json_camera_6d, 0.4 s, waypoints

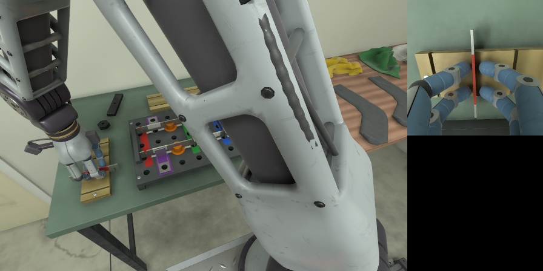R -298 94 529, 0 68 74, -32 -70 64, 10, tips 18 -13 146, 18 13 146, -18 13 146, -18 -14 146. Camera 461, 0 -68 -73
{"arm": {"position": [-0.298, 0.094, 0.529], "rotation": [-0.946, 0.236, -0.223, -0.324, -0.698, 0.638], "gripper": 0.010, "thumb": [0.018, -0.013, 0.146], "index": [0.018, 0.013, 0.146], "middle": [-0.018, 0.013, 0.146], "ring": [-0.018, -0.014, 0.146]}}

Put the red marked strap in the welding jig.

{"arm": {"position": [-0.298, 0.096, 0.530], "rotation": [-0.946, 0.236, -0.223, -0.325, -0.696, 0.640], "gripper": 0.000, "thumb": [0.018, -0.006, 0.146], "index": [0.018, 0.006, 0.146], "middle": [-0.018, 0.007, 0.146], "ring": [-0.018, -0.008, 0.146]}}
